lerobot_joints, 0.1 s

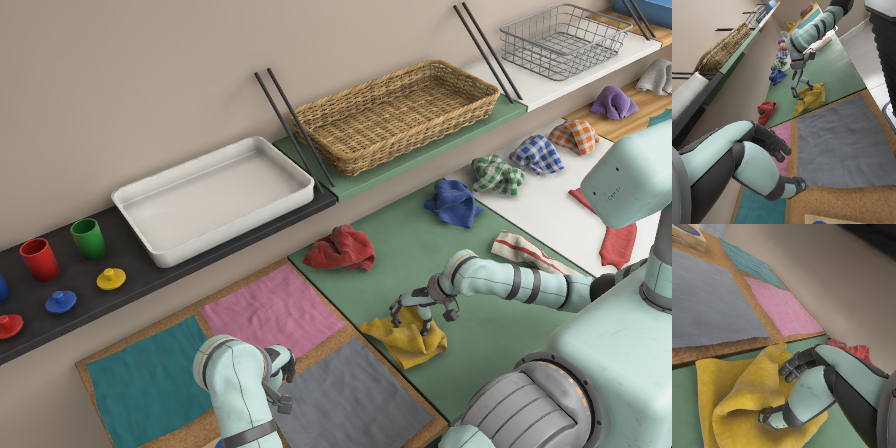R joints 34 13 -39 96 41 -81 51, 471 18 32, -6 13 -99, 89 45 0, 47, tips 13 9 105, 18 69 105, 3 69 105. L joints 10 54 22 115 125 -116 5, 391 374 215, 0 0 -100, -57 82 0, 32, tips 13 -17 105, 18 -62 105, 3 -62 105. Torso joints 238. Base. Camera -130 598 1028, 64 -42 -65, -58 -81 -4
{"right_j1.pos": 33.5, "right_j2.pos": 13.1, "right_j3.pos": -38.9, "right_j4.pos": 96.0, "right_j5.pos": 41.2, "right_j6.pos": -81.3, "right_j7.pos": 51.0, "right_grip.pos": 58, "right_thumb_x.pos": 12.7, "right_thumb_y.pos": 9.5, "right_thumb_z.pos": 104.5, "right_index_x.pos": 17.8, "right_index_y.pos": 69.0, "right_index_z.pos": 105.2, "right_middle_x.pos": 3.2, "right_middle_y.pos": 68.6, "right_middle_z.pos": 105.5, "left_j1.pos": 10.5, "left_j2.pos": 54.0, "left_j3.pos": 22.2, "left_j4.pos": 114.8, "left_j5.pos": 124.8, "left_j6.pos": -116.2, "left_j7.pos": 4.6, "left_grip.pos": 40, "left_thumb_x.pos": 12.9, "left_thumb_y.pos": -17.1, "left_thumb_z.pos": 104.5, "left_index_x.pos": 17.8, "left_index_y.pos": -61.9, "left_index_z.pos": 105.3, "left_middle_x.pos": 3.4, "left_middle_y.pos": -61.8, "left_middle_z.pos": 105.2, "t1.pos": 237.7, "forward.pos": 0.0, "left.pos": 0.0, "turn_left.pos": 0.0}

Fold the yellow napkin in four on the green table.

{"right_j1.pos": 33.3, "right_j2.pos": 13.1, "right_j3.pos": -39.1, "right_j4.pos": 95.4, "right_j5.pos": 40.6, "right_j6.pos": -80.2, "right_j7.pos": 50.6, "right_grip.pos": 58, "right_thumb_x.pos": 12.8, "right_thumb_y.pos": 9.5, "right_thumb_z.pos": 104.5, "right_index_x.pos": 17.8, "right_index_y.pos": 69.0, "right_index_z.pos": 105.2, "right_middle_x.pos": 3.3, "right_middle_y.pos": 68.5, "right_middle_z.pos": 105.4, "left_j1.pos": 10.5, "left_j2.pos": 54.0, "left_j3.pos": 22.2, "left_j4.pos": 114.8, "left_j5.pos": 124.8, "left_j6.pos": -116.2, "left_j7.pos": 4.6, "left_grip.pos": 40, "left_thumb_x.pos": 13.1, "left_thumb_y.pos": -17.5, "left_thumb_z.pos": 104.5, "left_index_x.pos": 17.7, "left_index_y.pos": -61.9, "left_index_z.pos": 105.3, "left_middle_x.pos": 3.4, "left_middle_y.pos": -61.1, "left_middle_z.pos": 105.2, "t1.pos": 237.7, "forward.pos": 0.0, "left.pos": 0.3, "turn_left.pos": 0.0}
